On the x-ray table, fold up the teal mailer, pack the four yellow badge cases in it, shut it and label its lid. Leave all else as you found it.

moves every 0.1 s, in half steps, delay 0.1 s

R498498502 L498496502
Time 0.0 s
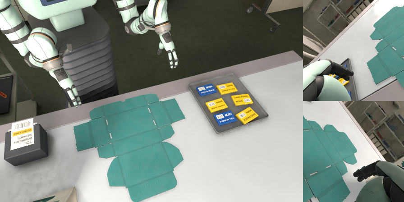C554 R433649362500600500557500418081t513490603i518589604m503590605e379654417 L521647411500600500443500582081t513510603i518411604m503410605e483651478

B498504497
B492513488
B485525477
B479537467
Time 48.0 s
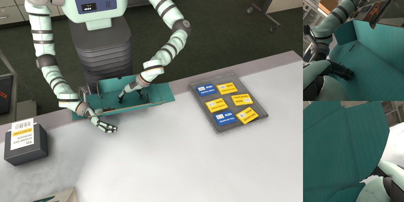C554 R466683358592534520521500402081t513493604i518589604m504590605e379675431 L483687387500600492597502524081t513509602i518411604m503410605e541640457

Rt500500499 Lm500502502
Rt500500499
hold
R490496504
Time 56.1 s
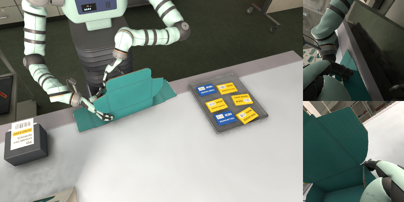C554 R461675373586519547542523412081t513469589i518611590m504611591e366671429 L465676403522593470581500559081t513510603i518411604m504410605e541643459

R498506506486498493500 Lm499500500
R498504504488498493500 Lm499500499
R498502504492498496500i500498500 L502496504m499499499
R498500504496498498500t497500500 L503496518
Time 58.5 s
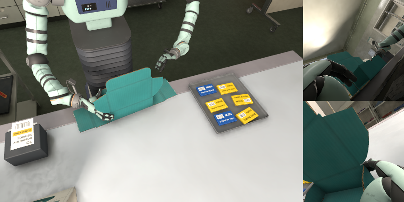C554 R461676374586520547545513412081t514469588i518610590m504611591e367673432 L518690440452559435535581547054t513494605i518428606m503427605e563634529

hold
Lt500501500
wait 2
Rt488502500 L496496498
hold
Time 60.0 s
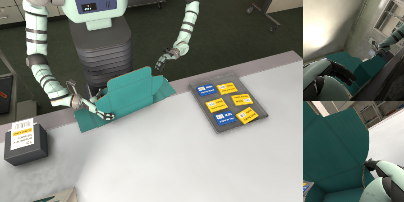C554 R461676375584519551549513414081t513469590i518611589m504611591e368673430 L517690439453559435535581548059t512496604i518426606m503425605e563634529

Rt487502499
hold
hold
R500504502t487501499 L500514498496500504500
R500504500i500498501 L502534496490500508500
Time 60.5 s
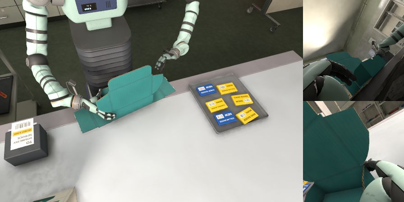C554 R461676375583520553551513415081t513469589i518611590m504611591e368672429 L517690439453559435535581548059t512496604i518426606m503425605e563634529

L506550492483500511500
R502504498t486502499 L509558484481498513500
L513540469488500509500
R500502500i501500500 L522514453494502504500e492526450
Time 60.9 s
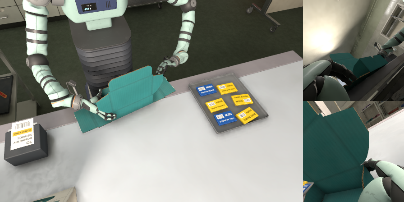C554 R462676374583520553551513415081t512468589i518609590m504611591e369672429 L519700437448547428527588538059t512496604i518426606m503425605e557648525

Rt485503499 L526500449496502502500e498512448
L524490451496500502500
R498504502 L511466469496500504500
Rt488502499 L499446486494500504500
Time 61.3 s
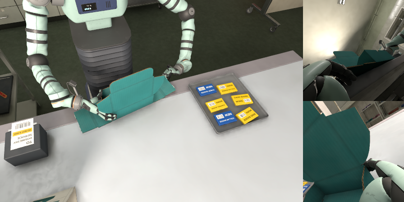C554 R462676374583520552551513415081t511469589i518610590m504611591e369672429 L524702426446542427525591533059t512496604i518426606m503425605e555653514

L489438487492500504500
Rt488502499 L483438483492500506500
Ri500499500 L473444479494500506500
Rt488502500 L465448476498502502500
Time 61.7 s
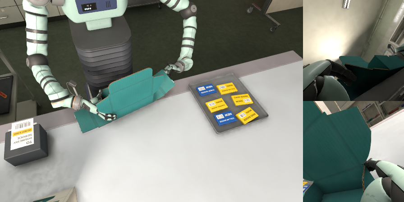C554 R462676374583520553551513415081t512469588i518610590m504611591e369672429 L523689423444536425522593529059t512496604i518426606m503425605e558649515

Rt489502500 L461452474500500498500m500499500
Ri499500501 L457456472500498494500
Rt489502500 L456462466502496490500
Rt490502501 L456468460505494486500i500498500
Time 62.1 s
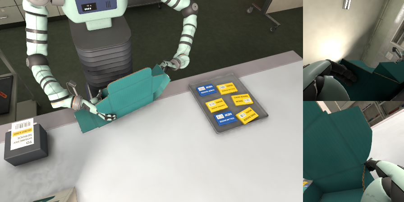C554 R462676374583520553551513415081t512469588i518610589m504611591e369672429 L514679417445536425523593528058t512496604i518426606m503425605e559647514

L460476452505494480500
L464482448505496476500i500497499
L469486444503498476500
L473490441503502476500
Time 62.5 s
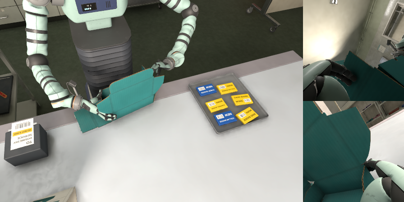C554 R462676374583520553551513415081t512469589i518611590m504611591e369672429 L506675406453546424534588532059t512496605i518426606m503425605e559648509

Ri500498501 L475498443507506470500
Rt490501499 L476506447514508463500
Ri501497502 L482508459514506465500
L489506473511504473500i501501501
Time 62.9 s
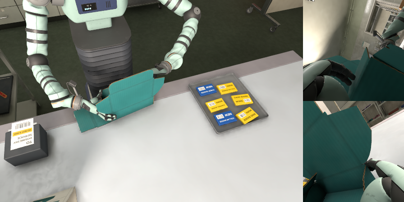C554 R462676374583520552551513415081t512469589i517611589m504611591e369672429 L501675394462559429554577535060t512496605i517423605m503425605e560643494

L495502488507502484500i501502501
hold
Ri500498502 Li500503501
Rt489500499
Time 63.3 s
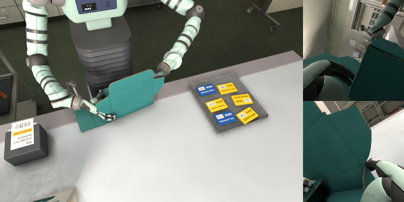C554 R462676374583520552551513415081t513469589i518610589m504611591e369672429 L500676391469567432564567537061t512497604i518423605m503425605e561638488

L500500500i500501500m500503500
L502502496502504498500i500499500m500505500
Ri500497502 L504502492504506496500m500505500
L504502494502502494500m500505500
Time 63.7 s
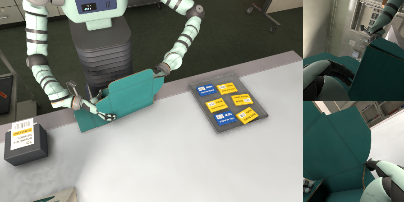C554 R462676374583520552551513415081t513469589i518610590m504611591e369672429 L500677390468568434565566537060t512497604i518422605m503428605e561635486

Rt490500498 L502504498502500494500t500493500i500504500m500502500
Lt500493500i499505500
Ri500499501 L500502500502498496500
L500502500504498494500t501494500i500505500m500504499
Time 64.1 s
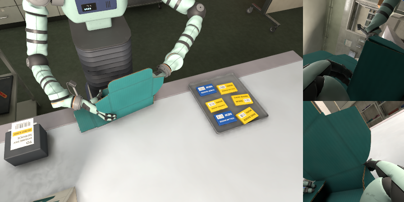C554 R462676374583520552551513415081t513469589i518609590m504611591e369672429 L501678390470570435567564537055t512494605i518424605m503429605e562634486

L500502500504498494500i500505500m500505499
L500504502504500494500t501495500i500505500
L500504502504500494500t500494500i500505500m500504500
L498504500502498492500i500505500m500505500
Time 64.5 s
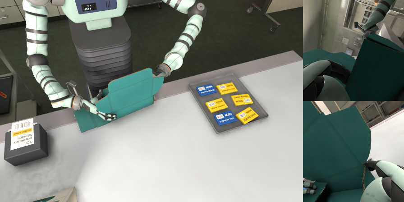C554 R462676374583520552551513415081t513469589i518610590m504611591e369672429 L501679390474573437570560540049t513490605i518427605m503431605e562633485

Ri501499500 L498504500502498492500t500495500i500505500
Rt489500498 L500504502504500492500i500505500m500505500
Ri501500500 L500506502506500492500t501495500m500505500
L498506500506498490500
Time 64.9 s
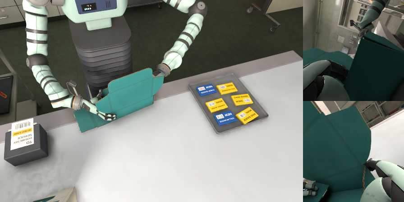C554 R462676374583520552551513415081t513469589i518609590m504611591e369672429 L502680390478576438573555542043t512487605i518429605m503433605e562631484

L498504500509498488500
Ri500500501 L498504500509500486500
L498506500509500484500t501495499i500505500m500506499
Ri499499501 L498504500509498484500t501495499m500507499
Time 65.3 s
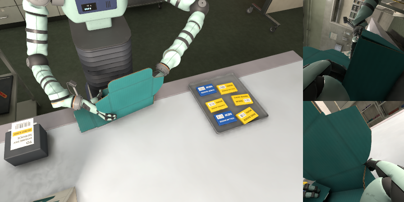C554 R462676374583520552551513415081t513469589i518610589m504611591e369672429 L502681390485580442577546545039t512485605i518432605m503435605e563626481

Rt489499499 L498504500509498486500t501494499i500506499m501507499
L498504500511500484500t501493499i500505499m501507499
L498502500513500481500t501492498i500505499
L498502500513498479500t501491498m500506499
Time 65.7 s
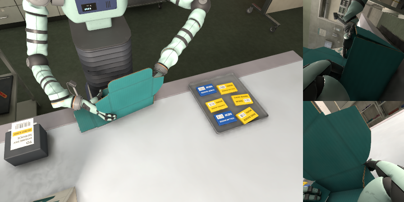C554 R462676374583520552551513415081t513469590i518610590m504611591e369672429 L502683390495585448581534548029t512481604i518438605m503440605e562619475

L498502500513498481500t501491498i500505499
Rt488499497 L496502502513500481500t501491498i500505499m500505499
L496500502511500480500t501490498i500505499m500505499
Ri500499500 L498498500507500488500t502489498i500505499m500506499
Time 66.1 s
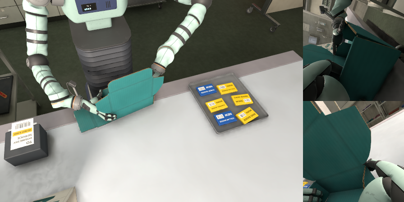C554 R462676374583520553551513415081t513469590i518610590m504611591e369672429 L503684390509589456584516551021t512476603i517443604m503444604e559609468

Rt488499497 Lt502488497i500506499
Lt502487497i500507499m500507499
Rt487500496 Lt502485496i500508499m500508498
Rt488500497 Lt502484495i500509498m500509498
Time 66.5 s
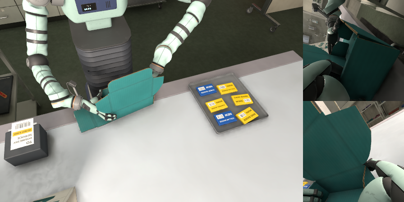C554 R462676374583520553551513415081t512468589i518610590m504611591e369672429 L503683390514590458585511552019t513475603i518444604m503444605e558606465

L500500502498498508500t502483494i499510497
L504500504493498514500t502482494i499511497m501509497
Rt488499497 L504500504489500516500t502480493m501510497
Rt490498497 L504498502489500516500t503480493i500512496m501511496
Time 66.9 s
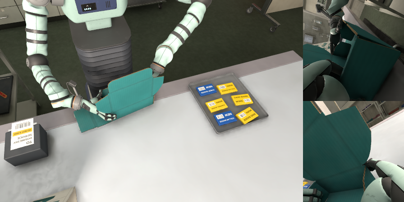C554 R462676374583520553551513415081t512470589i518610590m504611591e369672429 L503683391508589456584518552018t512475604i517444604m503445605e560611470

L504498502491500516500
Rt491498497 L504498502489500516500t504479492i500513495m500512495
L504496502489500516500
Rt491498497i500501500 L504496502489500516500t504478491i499514495m500513494
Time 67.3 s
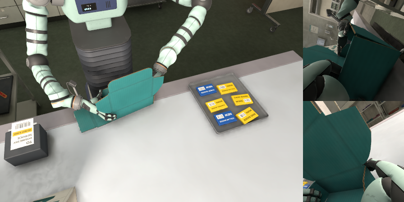C554 R462676374583520553551513415081t512469589i518610590m504611591e369672429 L503683391499587450582529550017t512474603i518445604m503444606e562617474

Rt492498497 Lt504477491i499515495m501515494
Rt492498497 Lt505477491i499514495
Lt505477490i500513495m501514494
Rt493498498i500499501 Lt505476490i500512496m500513495
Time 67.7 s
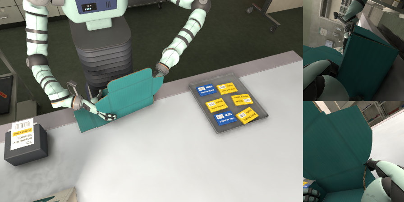C554 R462676374583520553551513415081t512469588i518611589m504611591e369672429 L504683391494584446579537548007t512470602i517451603m504449604e563622478

L496496502500500502500i500511496
Rt492498498 L498496502500498498500t504480492i499508497m501509497
Rt490499497i500499500 L498498502499494482500t504486495i499505498m501507497
Rt489499497 L500500502498490468500t503490497i500502499m501506497
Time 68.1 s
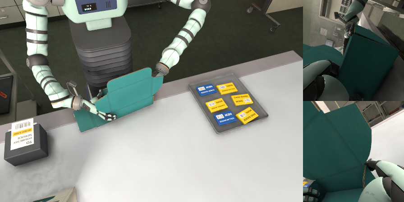C554 R462676374583520553551512415081t513468589i518611590m504611591e369672429 L504683391495584447579536549005t512469603i517452603m503450605e563622478

Rt490499497i500499500 L498500502496492464500t502494498i500501499m500506497
L496500502494494464500t501497499i500501500m500505498
L496500502490494465500t501499499i500499500
L496502502487496471500t501500500
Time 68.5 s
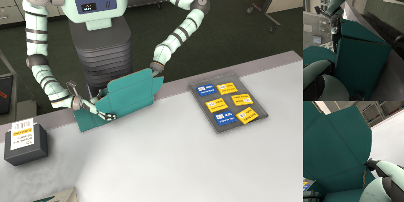C554 R462676374583520552551512415081t513468589i518610590m504611591e369672429 L504684391519581444583516553006t513469603i517450603m503449605e562622476

Rt490499497 L498502504489498479500t500499500m500507497
Rt489499497 L500506504491498488500i500500501m501506498
Rt490499498i500501500 L500510502t499499500
L500516502m500504498
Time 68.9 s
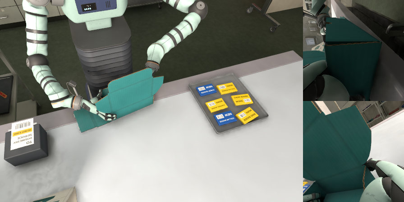C554 R462676374583520552551512415081t513468589i518609590m504611591e369672429 L504684391533571438584507554008t513470603i517449604m503450605e560627476

Rt490500497 L502520502498500498500t500499500m500505498
L502522502t501496499m500503499
Rt488500496 L502522502t501496499
Rt490499497i500499500 L504524500
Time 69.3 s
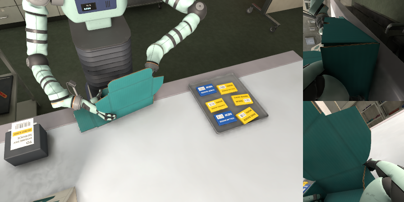C554 R462676374583520552551512415081t512469589i518611589m504611591e369672429 L503685391533572439584507554008t512471604i517450605m504451605e560628475

hold
Rt491499498i500499501
hold
hold
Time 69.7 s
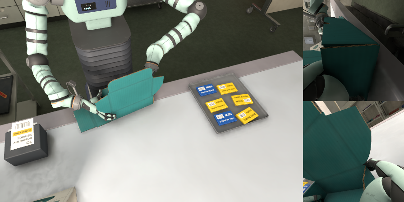C554 R462676374583520552551512415081t513469589i518610589m504611591e370672429 L503685391533573440584507554008t511471604i517450605m504451605e560627475

hold
Rt491498498
R504502502502502500500i500499500 L504516500
R512498507508510504500 L504506500
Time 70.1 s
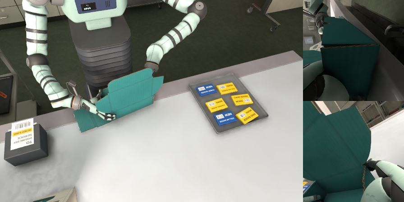C554 R462676374583520552551512415081t513469589i518610590m504611591e370672429 L503685391533573441584506554008t511471604i517450605m504451605e560627475

R516492509512516507500t491499498 L504498498
R510488506514512507500 L502492500
R504486506512508505500t497498497 L502490500492502498500
R500490508506506502500t505499499 L502492498494504498500t500496499
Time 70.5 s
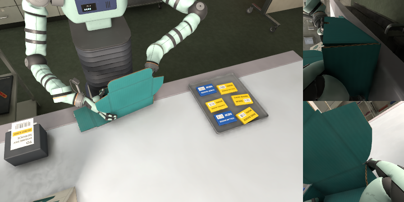C554 R464675374586520547543523413081t504469589i518610589m504611591e367672429 L504684391534572440584506554008t513471604i517450605m504451605e560627475

R496494510502508500500t508499500 L500494496496508500500t500498499i500499500
R491498512500514500500t508499500e497514526 L500496492498514500500
R491498516500518500500i500501500 L503498488498520500500
R493498518500520500500 L503498484500522500500
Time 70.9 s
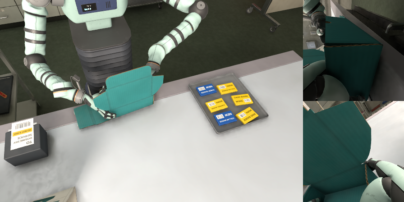C554 R463674376590520540534526410081t511469589i518610590m504611591e365674434 L504684389529570435588507547009t513471604i517449605m504451605e561625475

R493498518500522500500 L503498484500522500500
R493498518500520500500i500499500 L501498486500520500500
R495498516500516498500 L501496488500518500500
R495500512500512498500 L500498490500512500500
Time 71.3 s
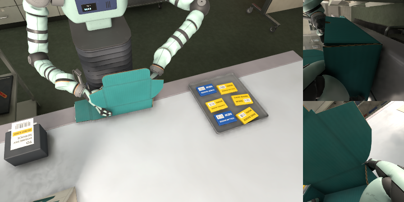C554 R462674379594520527521526406081t513468589i518611589m504611591e365677441 L504684386519570432594507533009t513472604i517449605m504451605e560620472

R492498504498508500500 L498498494500508500500t500498500m500501500
R482498491 Lt500499500m500501500
R469500485498500500500 Lt500501500i500499500m500499500
R449502486496500498500 L498496502t500502500i500498500m500498500
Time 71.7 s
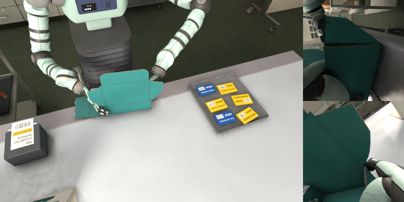C554 R459674378596520520515525404081t513468589i518610589m504611591e364678445 L504684384514571431596507527010t513472604i517449605m504451605e560617470

R434502505492498498500 L498492502t500502500i500497500m500497500
R430500539486496497500 L498488502t500503500i500497500m500497500
R433502565480496495500e435492567 L496480504506502502500t500508500i500492501m500490500
R432504573472494493500e432486575 L488462507520506505500t500514501i500486501m500486500
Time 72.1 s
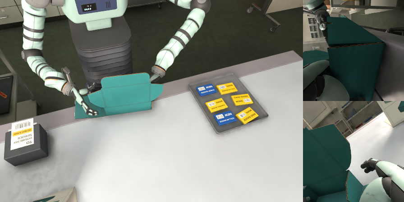C554 R447675381596520520517519403081t513468589i518610589m504611591e353676449 L504682384514571431596507527015t512474604i517446605m504448605e560616470

R429510571466492492500e432478575 L482446509534510508500t500518500i500482500m500485500
R425516567460490492500e458486588 L480438507542510510500t500519500i500481500m500483500
R429516561460490490500 L476444501546508508500i500488500m500486500
R444510547466494490500 L466464492550506506500
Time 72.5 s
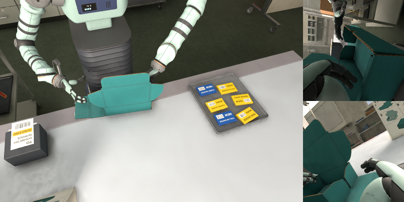C554 R432677396596521520522493403081t513468589i518610589m504611591e340673468 L500673386506584447597507522050t512492605i517427605m504431606e552590459

R462506532476496493500 L457486486552504504500e364436421
R483502517 L453504484550502500500e381488430
Re500502502 L459526488542502500500e420528446
L474556495524500499500e476564463
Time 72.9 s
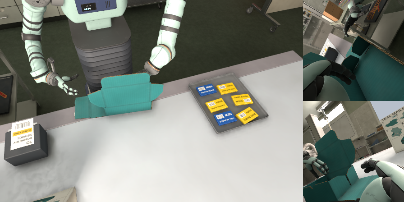C554 R423679403596520520524475406081t513468589i518610589m503611591e343674481 L491670385501598481598503521065t512499604i517422606m504422606e525574443

R502496502498498500500 L490570500510500500500e511572482
L500560504e518564491
R502498502500500500500 L502542504e516550495
L500526502e510532498
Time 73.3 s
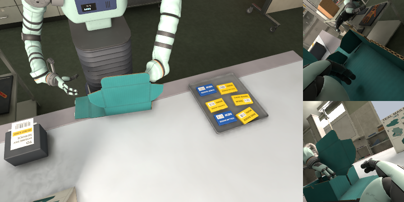C554 R423679403596520520525475407081t513468589i518610589m503611591e343674481 L488684384501600494598500520065t512499604i517422606m504422606e523587438

L500514502e506522498
Le502514498
hold
Li501500500m500499500
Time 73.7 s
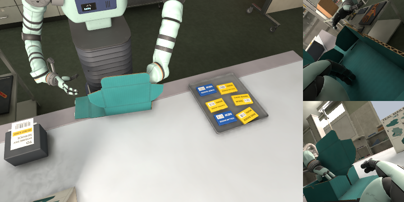C554 R423679403596520520525475407081t513468589i518610589m503611591e343674481 L487686384500600493598501520065t512500604i517422606m504422605e525591438

hold
Lt501500501
hold
Rt500501502i500499503m500499501
Rt500506506i500493507m500495504
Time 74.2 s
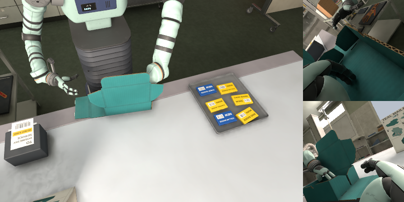C554 R423679403596519520525475406081t513468589i518610589m503611591e343674481 L487686384501600493598501520065t513500605i518422605m504422605e524591438

Rt502513511i500487511m500492508 Li500499500
Rt501517512i500485510m500484512
Rt502515509i500486508m500488509 Lt501499500
Rt500510505i500490505m500488507 Lt501499499
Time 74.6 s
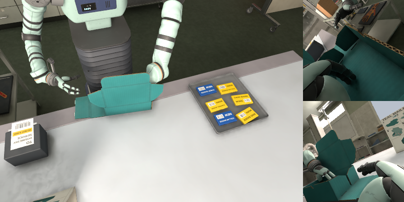C554 R423679403596519520525475406081t514480599i518599599m504602598e343674481 L487686384501600493598501520065t513500605i518422605m504422605e524591438

Rt499505502m500493503 Lm499499500
Li500499499
Rt499502501i500497501m500496501
R498500502492500504500t499507501i500493501m500492500
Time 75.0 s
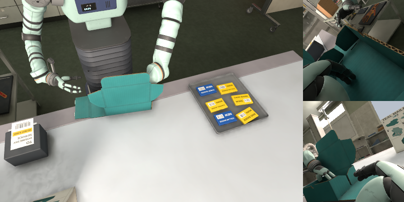C554 R423679403596520520525475406081t513489603i518589604m504590605e343674481 L488686384501600493598501520066t513500604i518422605m503421605e525591438

R496502502480498507500t499512501i500489501m500488500 Li500499500
R490506500467496510500t500512501i500489500m500488500
R486508499455496514500i500495500m500495500 Li500499501
R486510501449494516500t500503500i500499500 Lm500500501
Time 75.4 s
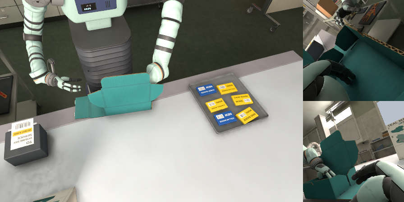C554 R421681403594527518528463411067t513499605i518578605m504579605e345675482 L488686384501600493598501520066t513500604i518422605m503421605e524591438

R486512501449494518500t500504500i500493501m500496500
R484512501449494518500t500497499i500498500m500498500 Lt501499501m500501500
R484512501447494518500t500500499m500498500
R484512501447494518500
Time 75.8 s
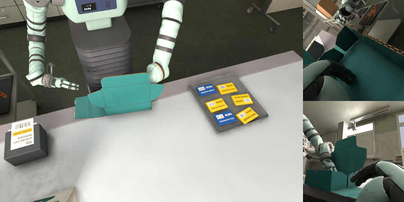C554 R418684403589544508538436433058t513504606i517573606m504575605e349677483 L488686384500600493598501520066t513500604i518422606m503421605e525591438

R484512501449494518500t500503500i500497500m500498500 Li500499500
R486514503449494518500t500501500i500501500m499500500
R486512503449496516500i500501500
R488510501459496514500m500501500
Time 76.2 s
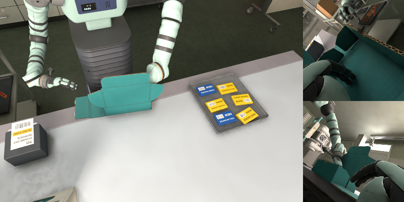C554 R414688403582556491550421465057t513504605i518573605m504574605e352678483 L488686384501600493598501520065t513499605i518422606m503422605e525591438

R492508502471496511500
R496504502484498505500
hold
Li500499499
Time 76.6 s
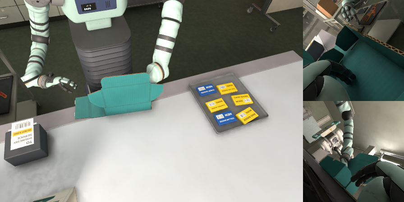C554 R412690403579558479556419485058t513504605i518575605m503575605e353679484 L488686384501600493598501520065t513499605i518422606m503422605e524591438

hold
R500498500
R504510496498498496500
R508526492498498492500
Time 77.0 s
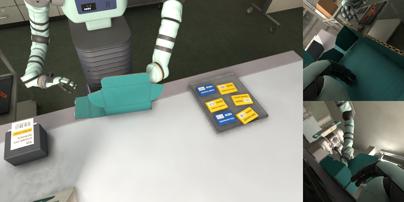C554 R411690403578558479556419485058t513504605i518575605m503575605e353679484 L487686384501600493598500520065t513500605i518422605m503422605e524591438

R511544484497496486500 Lt502499500
R515558477495494480500 Li500500501m501500501
R518544463497496482500
R516520451498498490500
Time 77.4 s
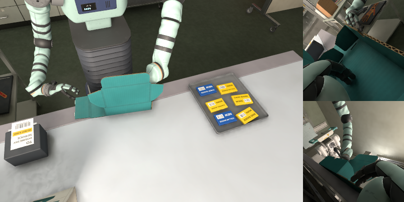C554 R414700399585548480547412489058t513504605i518575605m503575605e359681477 L487686384501600493598500520065t513500605i518422605m503422605e524591438

R515504445498498496500 Lt501499500i499500500
R515494445498498496500
R512472461498498496500
R509448484500500494500
